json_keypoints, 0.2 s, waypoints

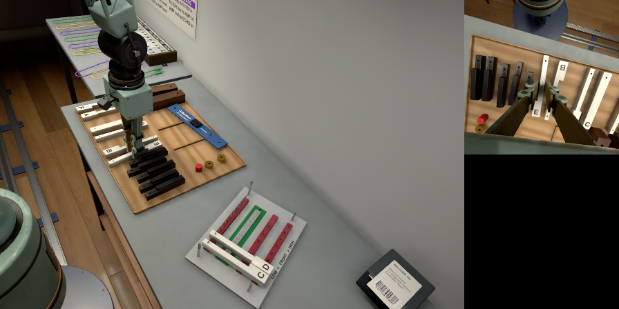R 461 74 39, 0 0 -100, 0 100 0, 21. Base. Camera 142 -604 732, 55 48 -69, 74 -66 13
{"arm": {"points": [461.4, 73.8, 158.8, 461.1, 53.6, 38.7, 461.1, 94.6, 38.8]}, "base": [0.0, 0.0, 0.000]}

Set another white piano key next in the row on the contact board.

{"arm": {"points": [462.7, 74.1, 157.6, 462.5, 60.4, 37.6, 462.4, 88.4, 37.6]}, "base": [0.0, 0.1, 0.000]}
